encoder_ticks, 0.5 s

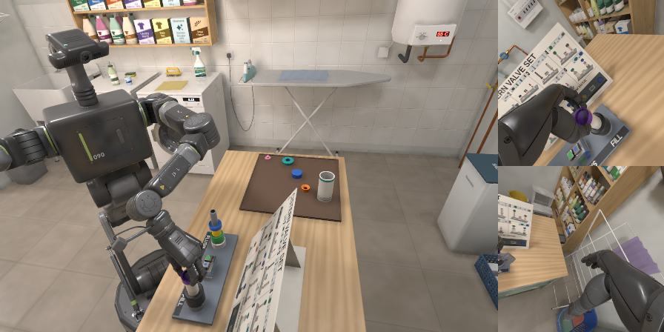R joints 112 42 -70 78 -103 97 -147, 541 -271 1320, 0 0 -100, 100 0 0, 96, tips 15 -12 123, 21 106 124, 4 106 125, -13 107 122, -28 104 102. L joints 94 7 -102 70 59 -80 95, 600 17 1004, 2 -1 -100, -91 -42 -2, 31, tips 15 -22 124, 24 -67 125, 7 -69 125, -10 -43 56, -22 -41 51. Torso joints 349. Base. Camera 1071 -82 1654, -68 46 -57, 59 80 -6
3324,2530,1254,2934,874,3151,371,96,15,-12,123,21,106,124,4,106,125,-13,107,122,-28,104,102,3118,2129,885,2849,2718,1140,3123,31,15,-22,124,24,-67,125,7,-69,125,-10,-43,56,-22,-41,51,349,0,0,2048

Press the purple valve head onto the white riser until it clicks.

3325,2530,1254,2933,874,3152,370,96,15,-12,123,21,106,124,4,106,125,-13,107,122,-28,104,102,3115,2128,884,2852,2720,1136,3122,33,15,-20,124,24,-68,125,7,-70,125,-10,-43,56,-21,-41,51,348,0,0,2048
